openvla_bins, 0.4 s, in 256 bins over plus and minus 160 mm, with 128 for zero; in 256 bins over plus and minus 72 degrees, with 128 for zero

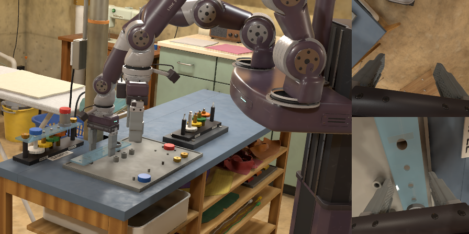R -243 107 1931, -7 96 29, -86 -21 46, 67. L -100 29 1391, -8 95 29, 13 30 -95, 94. Base. Camera 712, 8 -95 -29

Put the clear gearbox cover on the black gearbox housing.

128 130 129 128 128 128 183 128 128 128 128 128 128 255 128 128 128
